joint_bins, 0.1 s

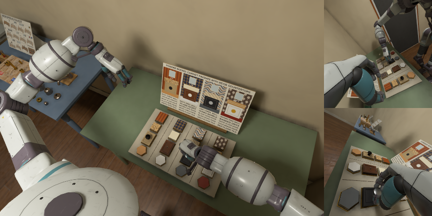R joints 87 51 -99 130 46 -45 30, 474 -27 76, -1 1 -100, 49 87 1, 18, tips 22 38 152, 33 78 154, 8 76 154. L joints 100 76 -67 105 123 -85 -55, 563 378 407, 0 0 -100, -6 100 0, 46, tips 21 -24 153, 33 -91 155, 9 -91 154. Torso joints 520. Base. Camera 160 -197 1143, 41 35 -84, 49 -86 -13

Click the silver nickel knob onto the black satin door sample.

128 128 128 128 128 128 128 7 128 128 128 128 128 128 128 128 128 128 128 128 128 128 128 128 100 128 128 128 128 128 128 128 128 128 128 128 128 128
